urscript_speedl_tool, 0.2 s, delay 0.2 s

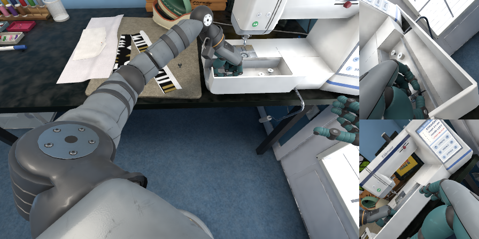R 315 279 200, -66 19 73, 75 3 67, 96, tips 15 -12 123, 21 106 124, 4 106 125, -13 107 122, -28 104 102. L 161 410 462, 0 100 7, -100 0 6, 4, tips 18 -33 106, 18 -60 107, 7 -44 69, -10 -40 61, -21 -40 55. Camera 462, 0 82 57, 100 0 0

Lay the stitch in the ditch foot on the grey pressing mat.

speedl(in_tool([0.000, -0.001, -0.002, 0.00, 0.00, 0.00]), a=5) # right
rq_move(0) # right
set_thumb([0.000, 0.000, 0.000]) # right
set_index([0.000, 0.000, 0.000]) # right
set_middle([0.000, 0.000, 0.000]) # right
set_ring([0.000, 0.000, 0.000]) # right
set_little([0.000, 0.000, 0.000]) # right
speedl(in_tool([-0.057, 0.167, -0.053, -0.01, -0.61, -0.06]), a=5) # left
rq_move(255) # left
set_thumb([0.000, 0.000, 0.000]) # left
set_index([0.000, 0.000, 0.000]) # left
set_middle([0.000, 0.000, -0.012]) # left
set_ring([0.000, -0.002, -0.005]) # left
set_little([-0.002, -0.005, -0.007]) # left
